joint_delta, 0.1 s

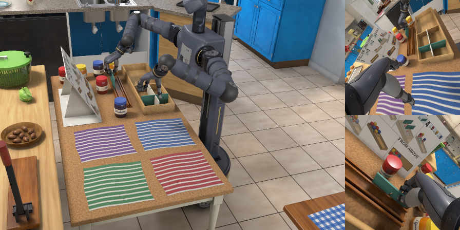R joints 102 63 -107 128 53 -66 73, 497 -223 75, 3 0 -100, 100 3 3, 0, tips 15 37 124, 21 53 125, 4 51 125, -13 49 122, -28 49 110. L joints 82 75 -57 104 117 -85 -37, 450 320 212, 0 0 -100, -35 94 0, 96, tips 15 12 123, 21 -106 124, 4 -106 125, -13 -107 122, -28 -104 102. Torso joints 581. Base. Camera 1034 1752 1035, -37 -77 -52, -91 41 5

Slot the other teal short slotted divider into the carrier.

R534502527499557473473501t501512496i499493497m501497498r501498499l500501500 Lt500500500 B500500500
